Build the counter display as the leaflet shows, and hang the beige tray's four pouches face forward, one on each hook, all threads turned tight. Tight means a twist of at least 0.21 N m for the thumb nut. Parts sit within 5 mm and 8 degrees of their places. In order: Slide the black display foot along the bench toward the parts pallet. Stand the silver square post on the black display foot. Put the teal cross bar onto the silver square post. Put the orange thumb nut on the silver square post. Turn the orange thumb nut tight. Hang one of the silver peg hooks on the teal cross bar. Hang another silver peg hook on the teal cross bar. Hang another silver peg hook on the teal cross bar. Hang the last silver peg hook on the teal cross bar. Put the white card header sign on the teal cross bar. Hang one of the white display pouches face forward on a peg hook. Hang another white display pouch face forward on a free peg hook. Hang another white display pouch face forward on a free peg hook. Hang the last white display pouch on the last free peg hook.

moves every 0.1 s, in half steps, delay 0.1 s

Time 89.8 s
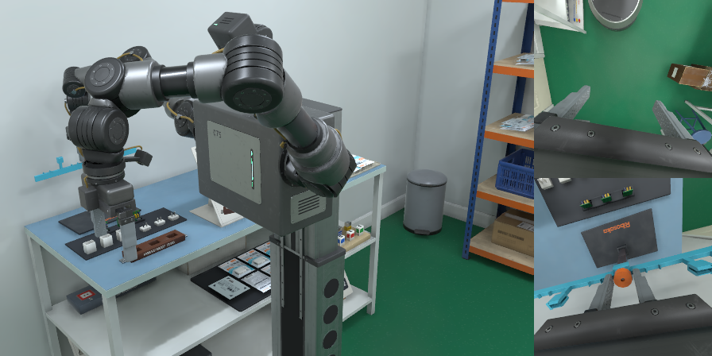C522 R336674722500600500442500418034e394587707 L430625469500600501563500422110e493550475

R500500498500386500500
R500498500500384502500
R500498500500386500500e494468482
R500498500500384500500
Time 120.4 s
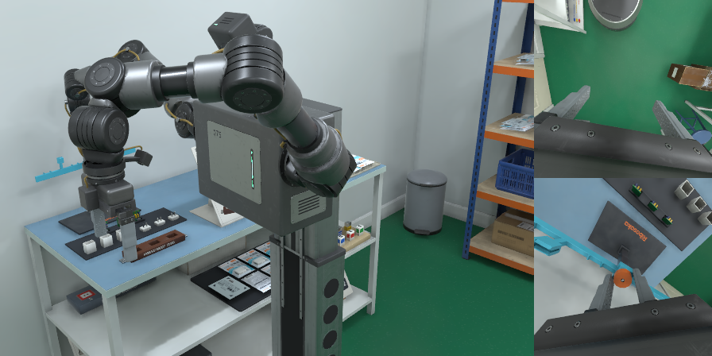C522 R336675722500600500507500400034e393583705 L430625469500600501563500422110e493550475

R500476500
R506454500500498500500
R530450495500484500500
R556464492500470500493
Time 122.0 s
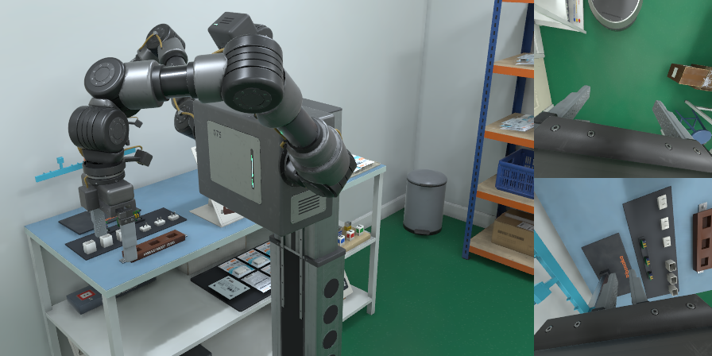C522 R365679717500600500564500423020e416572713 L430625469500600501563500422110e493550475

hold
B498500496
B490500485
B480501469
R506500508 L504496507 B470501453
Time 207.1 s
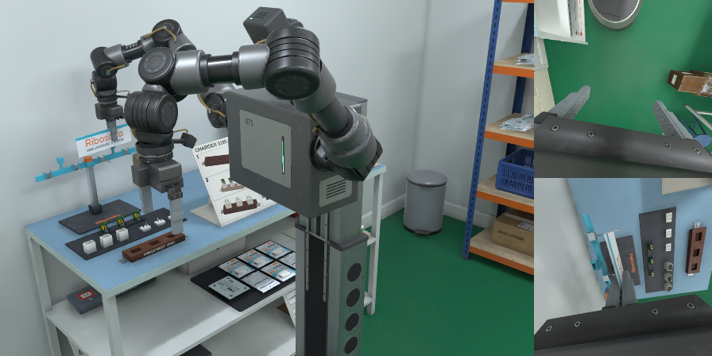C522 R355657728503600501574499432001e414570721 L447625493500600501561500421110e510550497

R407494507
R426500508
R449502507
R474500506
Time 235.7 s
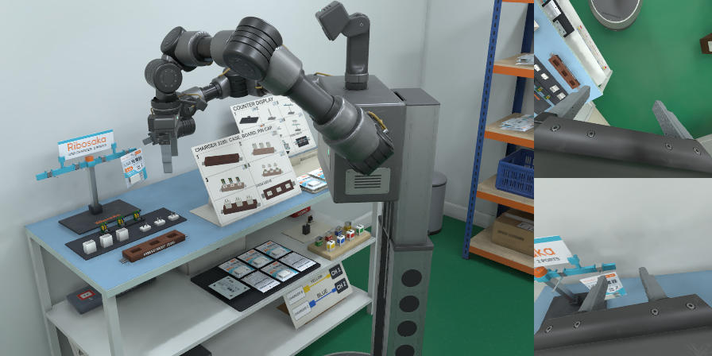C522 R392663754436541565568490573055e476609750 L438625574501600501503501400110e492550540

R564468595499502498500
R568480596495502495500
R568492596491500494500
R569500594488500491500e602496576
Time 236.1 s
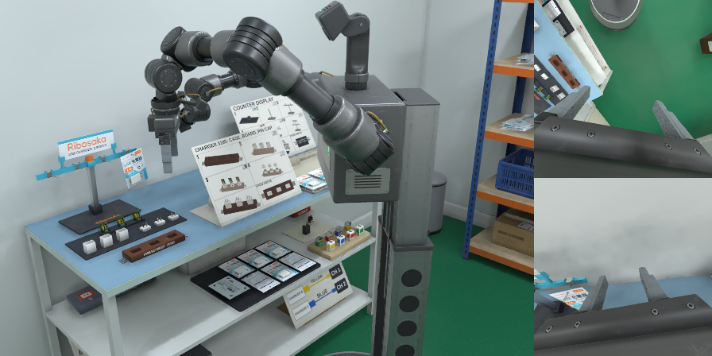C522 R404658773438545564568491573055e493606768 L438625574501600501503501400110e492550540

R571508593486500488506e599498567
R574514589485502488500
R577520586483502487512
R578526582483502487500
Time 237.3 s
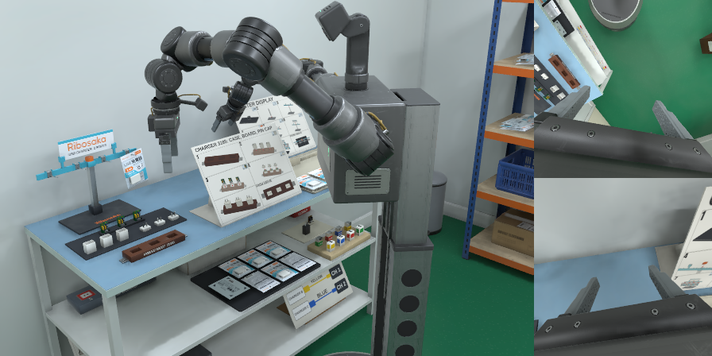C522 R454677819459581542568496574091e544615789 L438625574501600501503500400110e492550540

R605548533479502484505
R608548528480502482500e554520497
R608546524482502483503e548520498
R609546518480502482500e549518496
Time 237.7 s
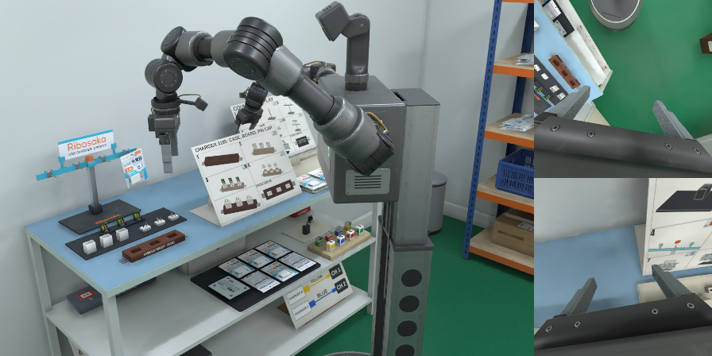C522 R476687825469590531568498573099e555618789 L438625574500600500503500400110e492550540

R612546512480502480500e545514495
R612542508482502483500
R613540504482502483500
R617538503480502482500e538484495
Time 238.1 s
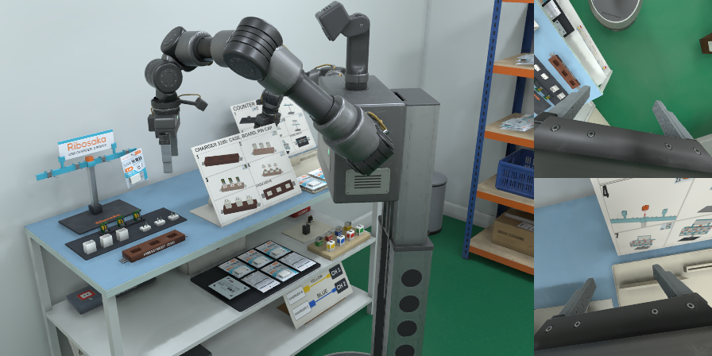C522 R499696828481596519569499573099e565621789 L438625574501600500503500400110e492550540

R615536501482502483500e534474496
R616536499482502481500e525468498
R613532496482502483500e521464499
R617530495482502483500e519472497
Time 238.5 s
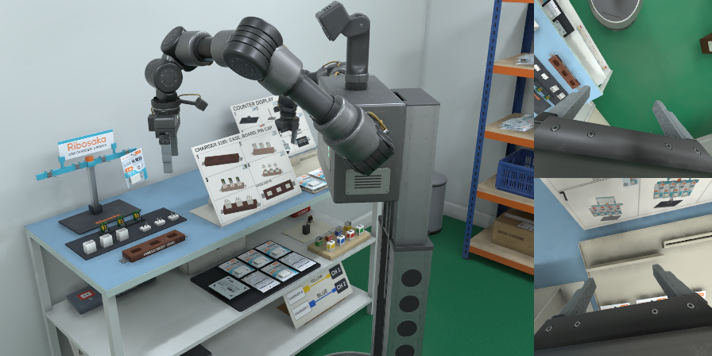C522 R522703828494600506570500572099e571615788 L438625574500600500503500400110e492550540

R617528495484504483500e520488495
R617528495484502483500e517498498
R619528494484502483500
R619524494485502486500
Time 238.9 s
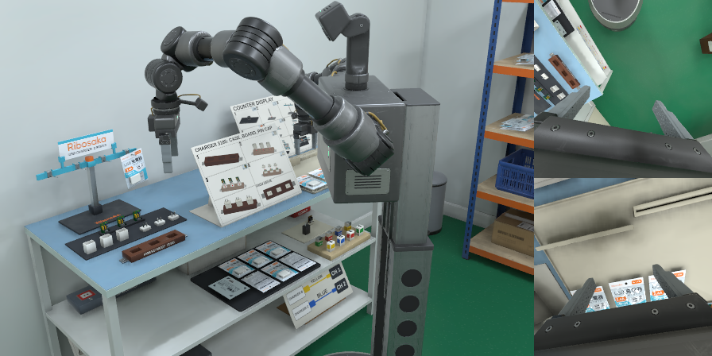C522 R546709828505600495571500571099e574613787 L438625574500600500503500400110e492550540

R617522493485502486500
R615520493485502486500
R609520493487502486500e498512501
R588516496490500489500
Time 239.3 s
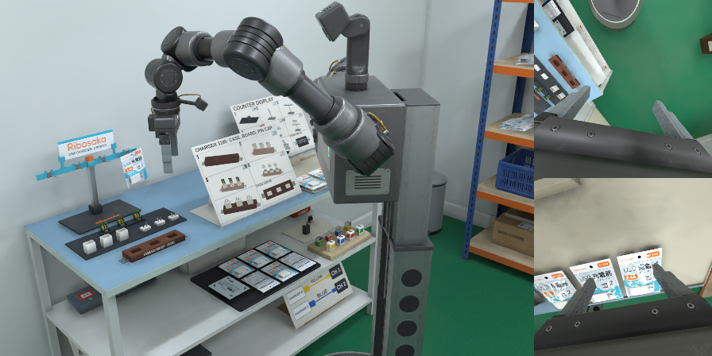C522 R569714827515598484572500570099e575613787 L438625574500600500503500400110e492550540

R561510497494500492500
R533504498
hold
hold
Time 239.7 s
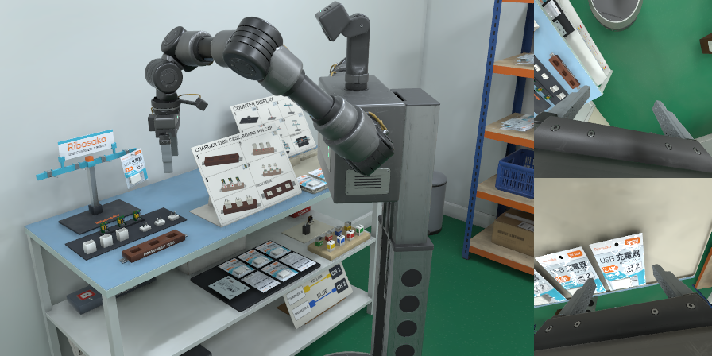C522 R578715827518597482572500570099e575615787 L438625574500600500503500400110e492550540

hold
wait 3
R500502498
hold
hold
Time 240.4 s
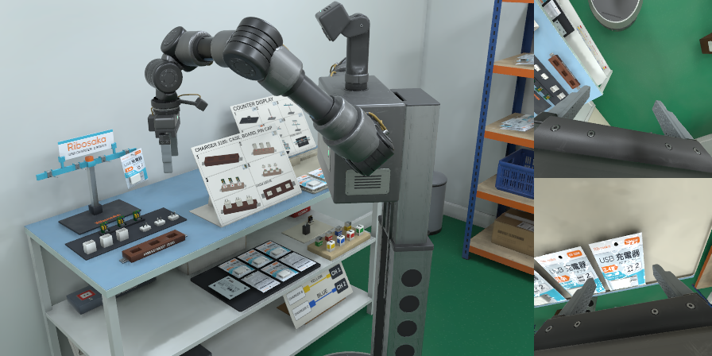C522 R578715826518597482572500570099e575615787 L438625574500600500503500400110e492550540

hold
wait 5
R500518498500502500500
R501536496500504502500
R499544498
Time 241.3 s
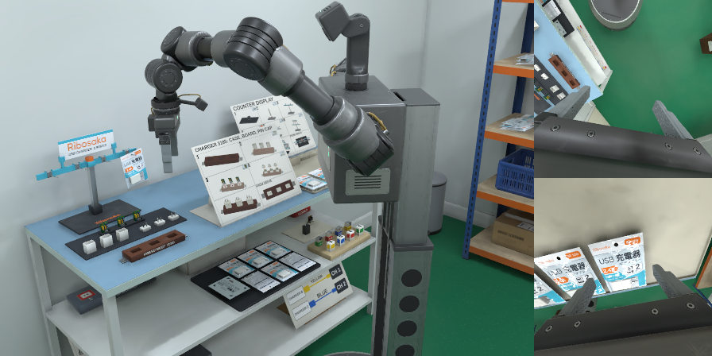C522 R578719826517597481573500569099e574617787 L438625574500600501503500400110e492550540

R500542502e487536501
R501532513504500499500e495550497
R501524504e508566494
R500516492498500500500e505556489
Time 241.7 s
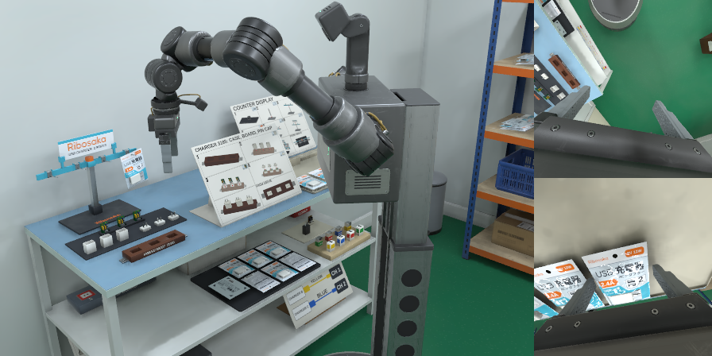C522 R578726828517597483573499568099e573626787 L438625574501600500503500400110e492550540

hold
R501502496
hold
hold
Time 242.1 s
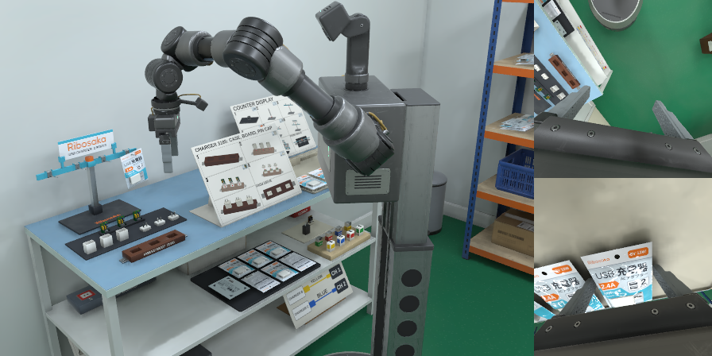C522 R578727826517597481573500568099e573630786 L438625574500600500503500400110e492550540

R498498500500500500493
hold
R500500500
R500500500500500500493
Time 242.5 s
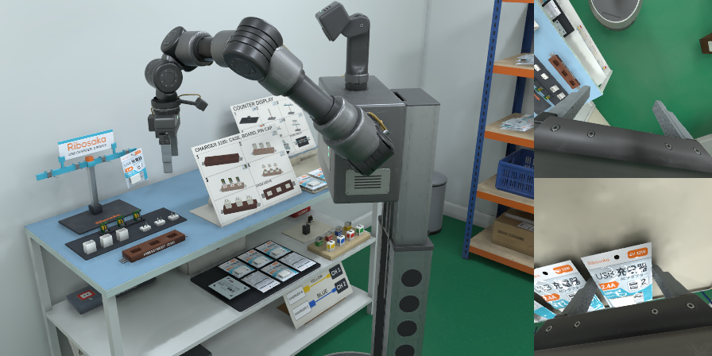C522 R578727826517597481573500568094e573630786 L438625574500600500503500400110e492550540

hold
R500500500500500500493
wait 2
R500480500
R502458500502500500500
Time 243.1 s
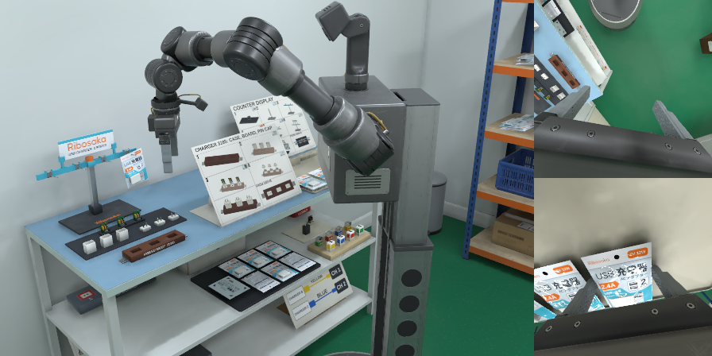C522 R578727826517597481573500568093e573629786 L438625574500600500503500400110e492550540

R502440509508502502500e543446494
R503434519516504502500e551432488
R502434533526508505500e557430486
R499438543531508506500e561444481
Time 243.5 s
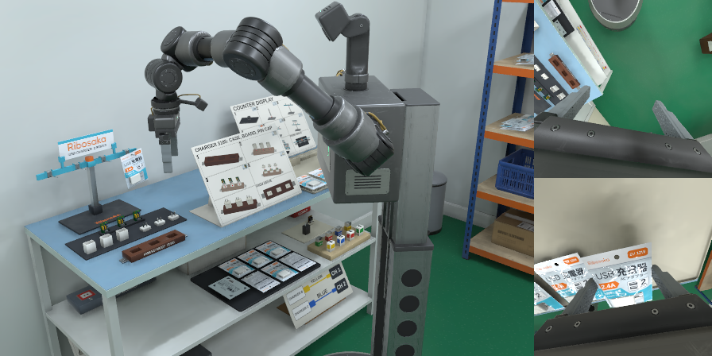C522 R578715829516598488574496567093e583617785 L438625574500600500503500400110e492550540

R500442549533508507500
R501442554533508507500
R501446552533510507500
R500450549531508508500
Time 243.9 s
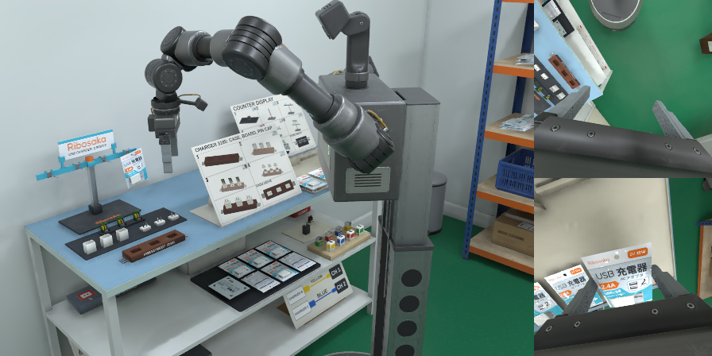C522 R578703839511599510579485560093e594610780 L438625574501600500503500400110e492550540

R500460539523506506500
R501472529517504504500
R500486516
hold
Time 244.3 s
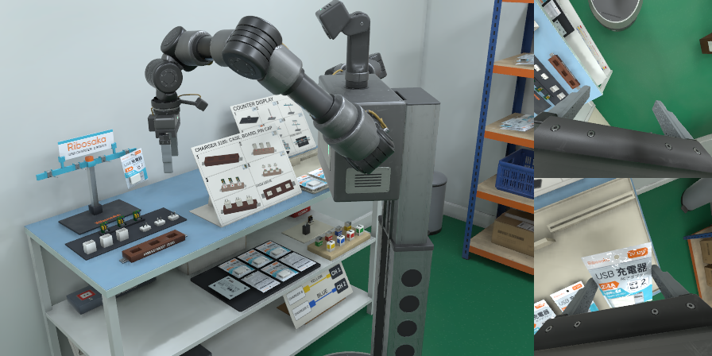C522 R577696847508596525582479554093e598608778 L438625574500600500503500400110e492550540

hold
hold
B501500503
B502500512
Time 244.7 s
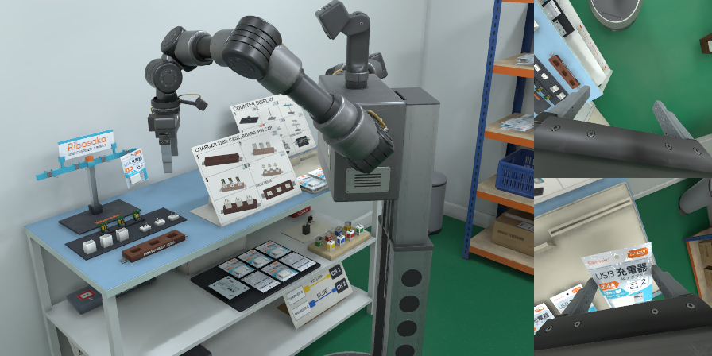C522 R577695847507596526582479554093e598608778 L439625574500600500503500400110e492550540

B503500526
R494498499 B505500540
L500502494 B507500552
R495496497 B508500562
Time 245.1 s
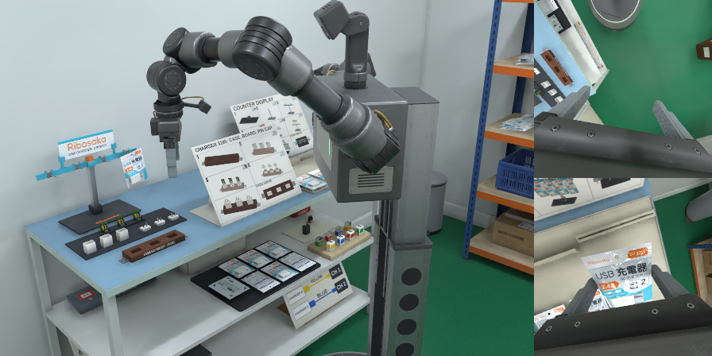C522 R552696846504596526576480562093e580608780 L443625560500600500514500401110e500550531

R497498497 B508501569
R499498498 B509501574
L502498499 B510501578
B510501577
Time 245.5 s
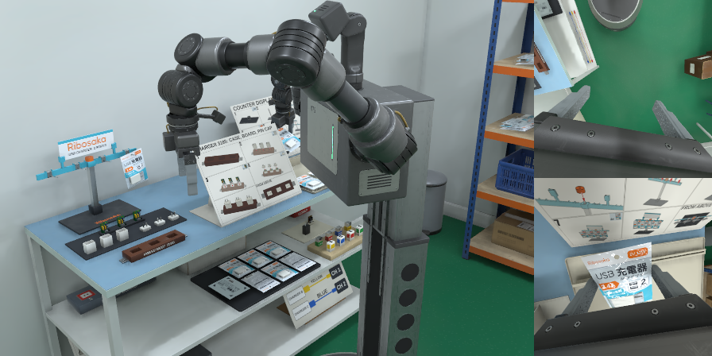C522 R502695836499596526561479577093e544608777 L458625534500600501534500406110e519550517

B510501575
B509501570
B508501563
B507500553
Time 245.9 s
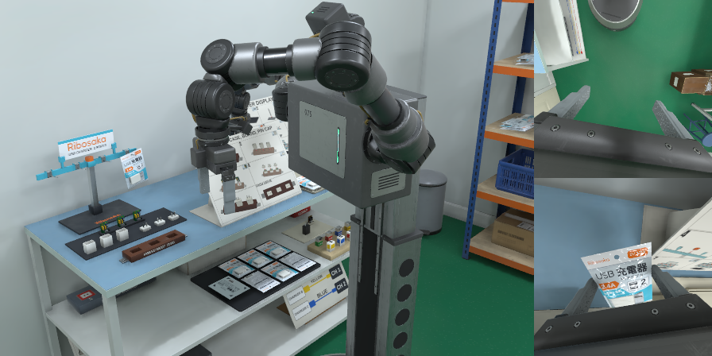C522 R457695816494596526543479588093e510608768 L476625511500600501553501415110e540550508

R503500503 L501498502 B505500541
R503500503 B503500528
L499500504 B502500516
R505500503 L499500504
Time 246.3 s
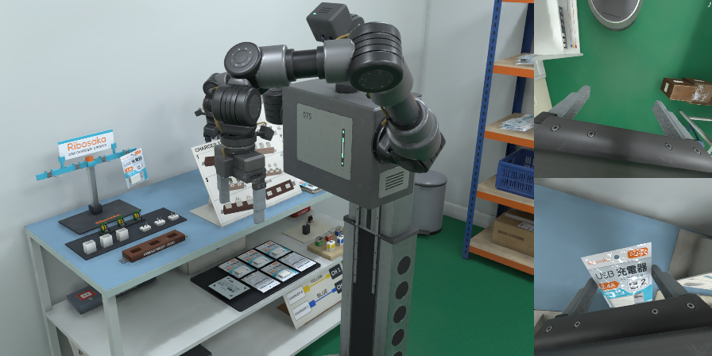C522 R440695805491596525535479591093e496608761 L486625503500600501561501420110e549550505

hold
hold
hold
hold
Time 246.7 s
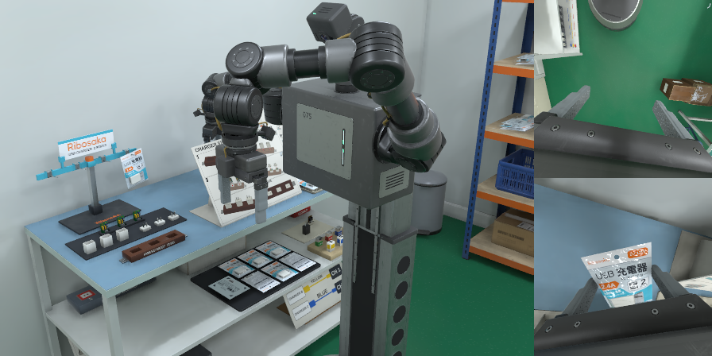C522 R440695805491596525535479591093e497608761 L486625503500600501561500421110e549550506

R489496479
R476496457
R462494430
R450494415
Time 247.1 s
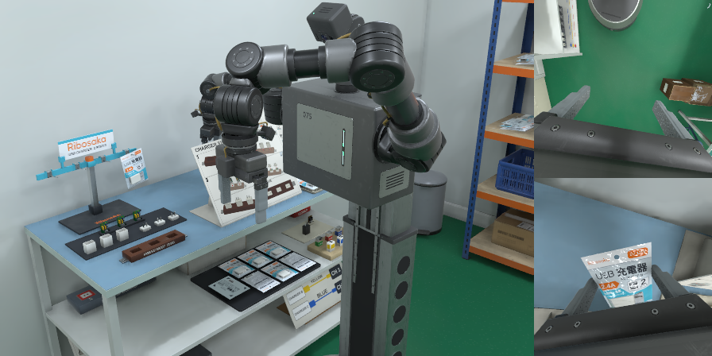C522 R436695798491596525535479591093e496607761 L486625503500600501561500420110e549550506

R444494405e468504496
R438494404e454498492
R438496405501500502500e445490490
R435496407503502505500e438482486
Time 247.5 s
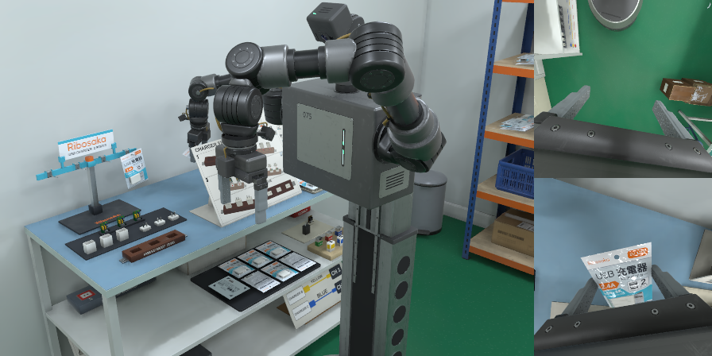C522 R424694778491596526535479591093e487606760 L485625503500600501561500420110e549550506

R433496408508504510500e440480483
R429498407511504515500e439496482
R430498412512504518500e439514482
R425496415513504520500
